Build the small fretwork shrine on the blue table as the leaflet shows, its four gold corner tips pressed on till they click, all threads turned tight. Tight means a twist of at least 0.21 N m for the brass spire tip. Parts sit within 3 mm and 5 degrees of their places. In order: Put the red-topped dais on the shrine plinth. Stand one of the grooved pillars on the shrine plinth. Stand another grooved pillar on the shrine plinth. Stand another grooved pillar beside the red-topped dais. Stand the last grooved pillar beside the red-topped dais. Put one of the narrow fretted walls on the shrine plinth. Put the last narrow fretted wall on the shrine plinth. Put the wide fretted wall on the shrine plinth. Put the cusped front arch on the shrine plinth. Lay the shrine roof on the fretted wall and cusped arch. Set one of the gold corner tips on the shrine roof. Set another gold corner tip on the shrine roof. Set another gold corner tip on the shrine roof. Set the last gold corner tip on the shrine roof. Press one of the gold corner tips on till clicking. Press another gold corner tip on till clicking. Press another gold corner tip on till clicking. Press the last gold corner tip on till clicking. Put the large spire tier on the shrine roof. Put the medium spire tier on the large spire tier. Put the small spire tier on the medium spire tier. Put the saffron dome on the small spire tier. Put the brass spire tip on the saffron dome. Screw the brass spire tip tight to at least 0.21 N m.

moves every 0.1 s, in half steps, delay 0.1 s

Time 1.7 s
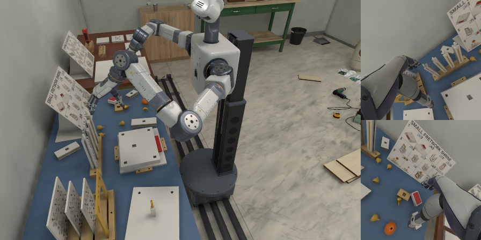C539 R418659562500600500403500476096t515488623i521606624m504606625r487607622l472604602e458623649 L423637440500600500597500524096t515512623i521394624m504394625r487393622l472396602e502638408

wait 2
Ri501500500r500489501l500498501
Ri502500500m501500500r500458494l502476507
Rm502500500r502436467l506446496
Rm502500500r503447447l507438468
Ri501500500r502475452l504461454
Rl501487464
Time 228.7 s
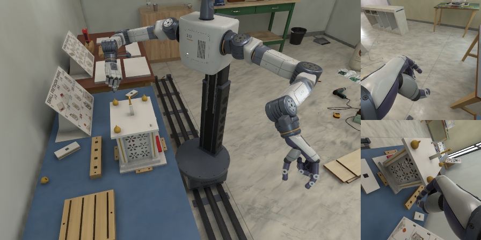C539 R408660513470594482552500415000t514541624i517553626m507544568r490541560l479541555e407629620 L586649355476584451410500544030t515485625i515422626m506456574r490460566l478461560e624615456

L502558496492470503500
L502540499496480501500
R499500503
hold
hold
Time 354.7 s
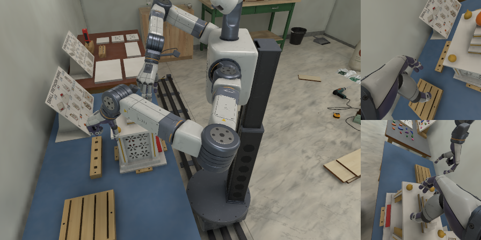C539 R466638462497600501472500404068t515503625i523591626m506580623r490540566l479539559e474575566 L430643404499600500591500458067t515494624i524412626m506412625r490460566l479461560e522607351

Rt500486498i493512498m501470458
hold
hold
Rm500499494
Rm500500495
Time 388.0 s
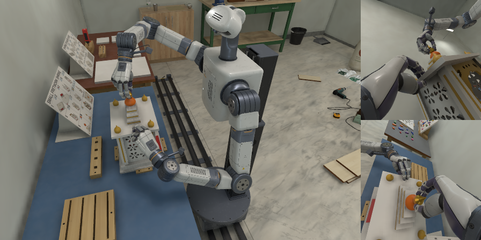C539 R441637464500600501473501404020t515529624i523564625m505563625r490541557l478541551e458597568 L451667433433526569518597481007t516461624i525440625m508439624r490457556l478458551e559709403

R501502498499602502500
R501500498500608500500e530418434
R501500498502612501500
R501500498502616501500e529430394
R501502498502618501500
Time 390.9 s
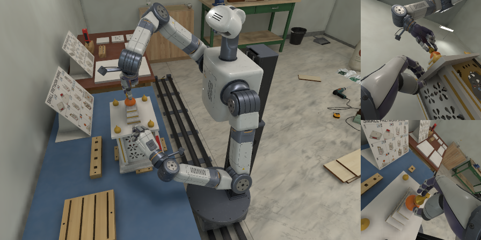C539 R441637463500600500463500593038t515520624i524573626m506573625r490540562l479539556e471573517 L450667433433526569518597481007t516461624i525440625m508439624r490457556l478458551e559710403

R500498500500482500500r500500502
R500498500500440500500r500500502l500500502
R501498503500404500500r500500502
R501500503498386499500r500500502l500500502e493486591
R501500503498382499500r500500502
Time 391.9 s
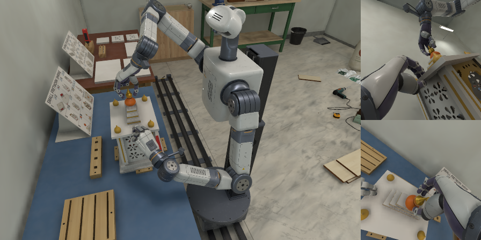C539 R441637463501600501405501470037t515520624i524573626m506573625r490540566l479539559e466576551 L451667433433526569518597481007t516461624i525440625m508439624r490457556l478458551e559709403

R497500501498392499500
R500500500498396499500
R500500500498398499500
R498500499499398497500
R497502501499396497500
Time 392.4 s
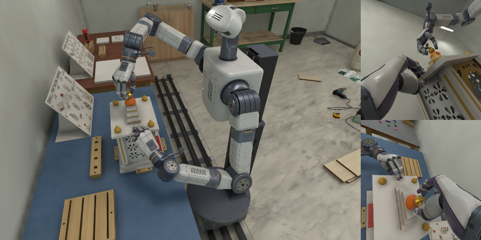C539 R441636463499600501467501406037t515520624i524573626m506573625r490540566l479539559e459594567 L451667433432526569518597481007t516461624i525440625m508439624r490457556l478458551e559709403

R498502499499392497500
R500500500499388497500
R501500498501384498500e468544417
R501500498501382498500
R501500498500382500500e482514390
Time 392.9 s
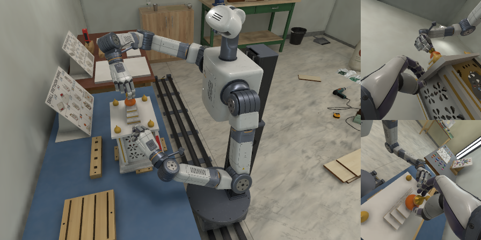C539 R441637464500600500558500419037t515520624i524573626m506573625r490540566l479539559e450610557 L450667433432526569518597481007t516461624i525440625m508439624r490457556l478458551e559709403

R501500498500380500500
R502500501501404498500
R503500499503450499500
hold
R501500503
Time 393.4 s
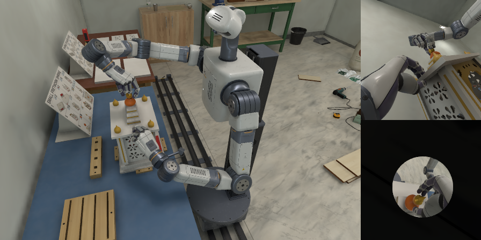C539 R441637463501600499598499479037t515520624i524573626m506573625r490540566l479539559e448613534 L450667433433526569518597481007t516461624i525440625m508439624r490457556l478458551e559710403

Rt500505500i500494500m500495500
R500500500
Ri500494500m500495500
Rt500504500i500494500m500495500
Rt500504500i500494500m500495500
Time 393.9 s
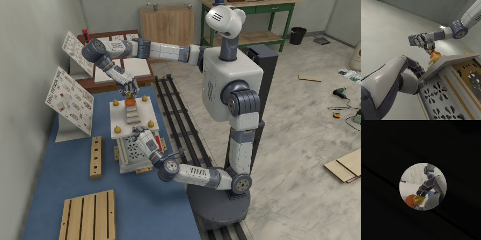C539 R441637463500600500598500479027t515525624i524567626m506568625r490540566l479539559e448613534 L450667433433526569518597481007t516461624i525440625m508439624r490457556l478458551e559710403

Rt500504500i500499500m500495500
Rt500499500m500495500
Rt500504499i499495499m500498499
Rt501511497i499491498m500496498r500501498l500500498
Rt501513497i499491498r500500497
Rt501514497i499491498m499495498l501500497
Rt501514496i499491497r500500497
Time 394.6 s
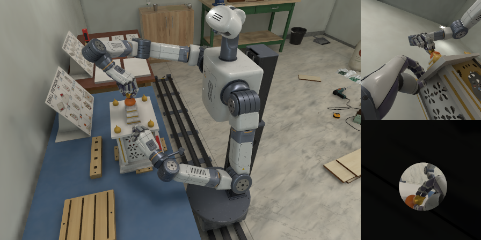C539 R441637463500600500598500479021t515527624i524564626m507563625r490541564l479539558e448613534 L450667433432526569518597481007t516461624i525440625m508439624r490457556l478458551e559710403

R499500502500524500500r500500497l501501498e500494525
R499500502500568500500m500494498l500500498
R499500502500602500500t502514496i498490497r500500497l500500498e506492604
R501500503500618500500t504516496i498489497m500493497l500500498
R501498503500618500500t505518495i497488497r500501497l500501498
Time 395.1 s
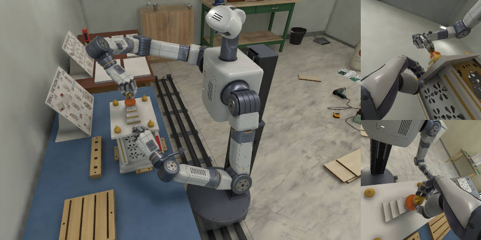C539 R441637463500600501582500443020t513529624i525564626m506563625r490540561l479540555e448612545 L450667433433526569518597481007t516461624i525440625m508439624r490457556l478458551e559710403

R502500501497618501500t505519494i497488496m500492496l500501498e529466597
R503500499497616501500m500493497r500501498l500501498
R502498501497610501500i498487496r500501498e541428557
R502498501498606499500
R503498499498602499500e541414510
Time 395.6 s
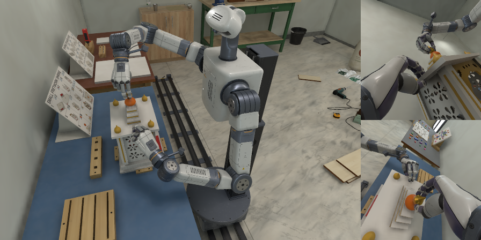C539 R441637464500600501496501400019t514528624i524563626m506562624r490541557l478541552e455602566 L450667433433526569518597481007t516461624i525440625m508439624r490457556l478458551e559709403

R503500497499600502500r499501499l500501499
R503500499501602503500
R503498499499606502500e531420441
R501498498500610500500
R501498498502614501500e532426399
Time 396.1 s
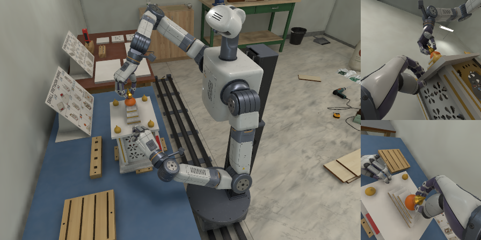C539 R441637464501600500420501440019t513528624i524563626m506562624r490542556l478542551e464582562 L450667433432526569518597481007t516461624i525440625m508439624r490457556l478458551e559709403

R501498496502618501500 Lt505465480i497513495
R501498496501618503500e530452379
R501500498502620501500
R501498498502620501500t506519494r500501500e522488383
R501498498502620501500
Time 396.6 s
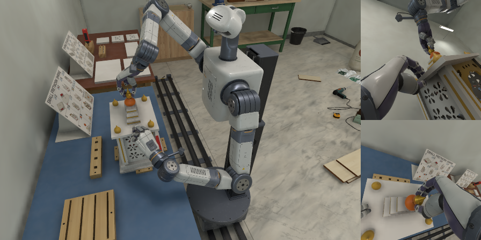C539 R441637464501600499407501536019t513528624i524563626m506562624r490542556l478542551e471569536 L451667433432526569518597481007t516461624i524440625m508439624r490457556l478458551e559709403

R501498498502620501500
R501498498503590499500
R501500498503546499500
hold
hold
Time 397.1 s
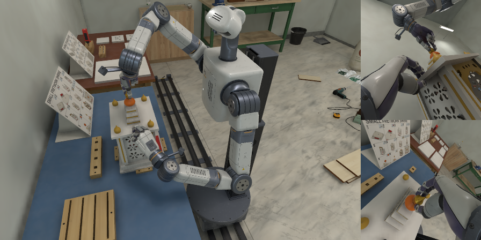C539 R441637463500600500462500593019t514529624i524563626m506562625r490543556l478542551e472572517 L450667433432526569518597482007t516461624i524439625m508439624r490457556l478458551e559710403

hold
hold
Rt505514496i498491497m500495498
Rt501504499i499497499m500499499
Rt500499500i500501500m500501500
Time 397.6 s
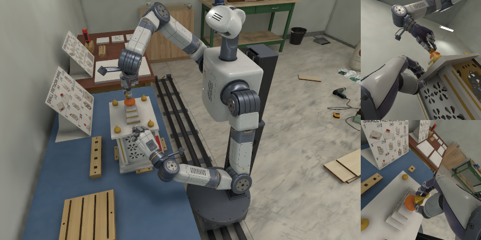C539 R441637463500600500463500593019t514529624i524564626m506563625r490543556l478542551e472572517 L450667433432526569518597481007t516461624i524439625m508439624r490457556l478458551e559710403

Rt500497500i500503500m500503500
Rt500495500i500506500m500505500
Rt501491500i499510499m500509500r500499502l500499501
Rt501495500i499507499m500509500r500498506l501498505
Ri500503499m500505500r500498505l500498504
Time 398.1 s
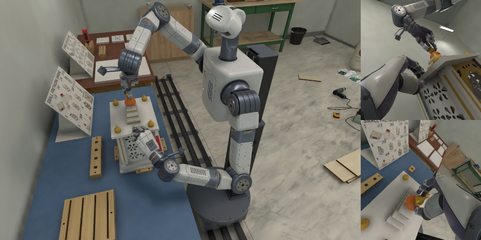C539 R441637463500600500463500593035t514521624i524572626m506571625r490542557l478541551e472572517 L451667433433526569518597481007t516461624i524439625m508439624r490457556l478458551e559710403

Rm500501500r500497505l501498506
Ri500499500r500498503
R502500501500490500500r500499503l501500504
R501502503500450500500l500500502
R499500502498408499500r500501502
